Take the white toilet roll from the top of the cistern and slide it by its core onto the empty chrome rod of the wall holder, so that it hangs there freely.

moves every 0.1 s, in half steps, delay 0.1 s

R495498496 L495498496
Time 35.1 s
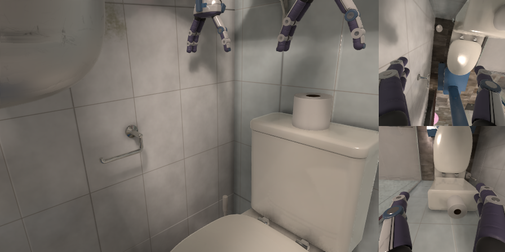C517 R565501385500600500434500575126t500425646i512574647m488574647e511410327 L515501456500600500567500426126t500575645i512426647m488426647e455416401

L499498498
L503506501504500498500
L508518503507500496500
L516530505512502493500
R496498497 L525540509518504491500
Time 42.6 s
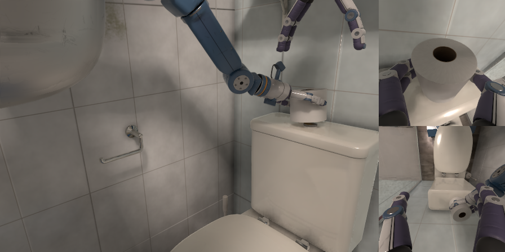C517 R565501385500600500433500575126t500425646i512574647m488574647e511410327 L584541433590538520528482406092t500556645i512447647m488446647e480458392

L429456485494502510500i500509500
L407460483491502516500
L398470482490500519500
L391478478489498522500
L388488473490496523500
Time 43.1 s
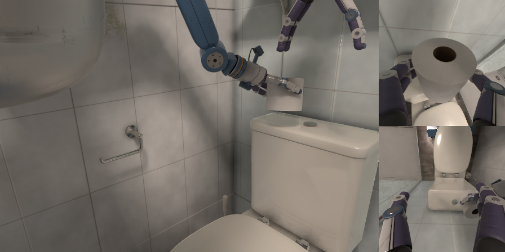C517 R565501385500600500433500575126t500425646i512574647m488574647e511410327 L564533431585550517530480407091t500555646i512448647m488448646e476438390

L390496472491496525500
L389504470490496528500
L391508469490496528500
L390514468490494528500
L394520466490494528500
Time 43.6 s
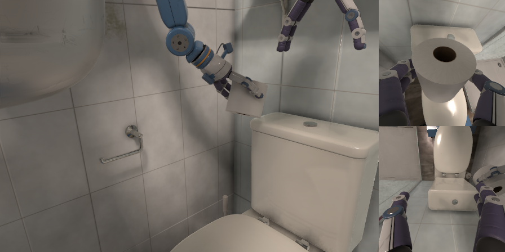C517 R565501385500600500433500575126t500425646i512574647m488574647e511410327 L532535424569571515540480410090t500555646i512448647m488448646e468419385

L395528463491494530500
L399532463491494530500
L398536461489494531500
L402538459489494531500
L401542457489494531500
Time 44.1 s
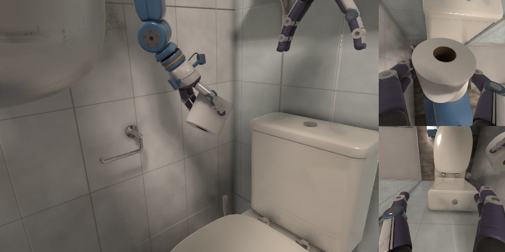C517 R565501385500600500433500575126t500425646i512574647m488574647e511410327 L506543415548587512550485415090t500555646i512448647m488448646e465414383

L401544453489494531500
L403542454490494528500
L403542454490494528500
L401542455490494528500
L401540455490492528500
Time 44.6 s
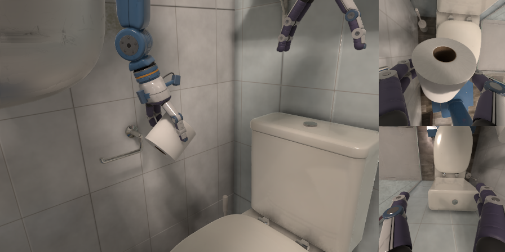C517 R565501385500600500433500575126t500425646i512574647m488574647e511410327 L481554404523597506558491419090t500555646i512448647m488448646e468417383

L400536456493492529500
L400534456493492529500
L399532458495492530500
L398532461497492529500
L394530466499492532500
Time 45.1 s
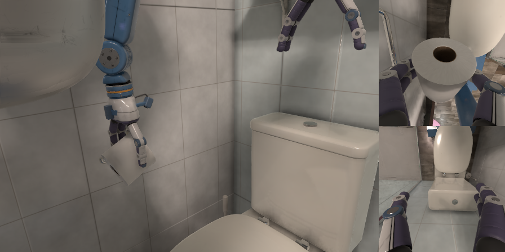C517 R565501385500600500433500575126t500425646i512574647m488574647e511410327 L458562395500600503564502423090t500555646i512448647m488448646e472424384

L395528467502492533500
L401526471504494534500
L409526478509494534500
L423524486514496535500
L436522495516496535500
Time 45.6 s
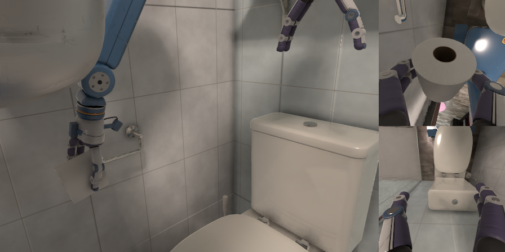C517 R565501385500600500433500575126t500425646i512574647m488574647e511410327 L431569390471595506565524428090t500555646i512448647m488448646e477438389

L445522507520498533500
L458520520522500529500
L468516528525502530500
L477510530525500530500
L485504531520498530500
